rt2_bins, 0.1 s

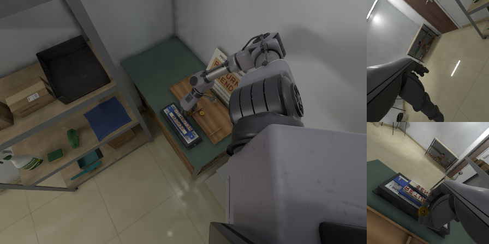R 191 -504 887, 1 0 -100, 74 68 1, 20, tips 18 24 125, 22 62 125, 5 56 125, -12 43 55, -28 40 51. L 276 281 933, -1 34 -94, -92 -37 -12, 96, tips 15 12 123, 26 -105 124, 5 -106 125, -16 -106 122, -40 -102 103. Base. Head -83 66. Camera 167 -59 1751, 5 -40 -91, -99 -12 0

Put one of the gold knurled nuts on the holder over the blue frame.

0 126 135 128 127 129 146 242 128 128 128 128 128 128 128 128 128 128 128 128 128 128 128 128 128 128 128 128 128 0 128 128 128 128 128 128 128 128 128 128 128 128 128 128 128 128 128 128 128 128
